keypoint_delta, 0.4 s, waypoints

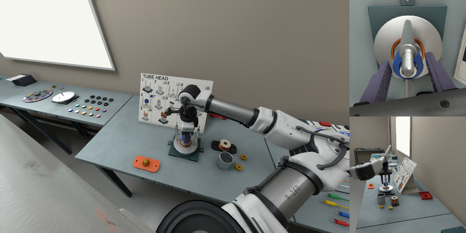R 54 449 351, 0 100 0, 4 0 100, 50. Base. Camera 545, 0 68 74, 100 0 0

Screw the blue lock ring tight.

R500500498545501513458501488
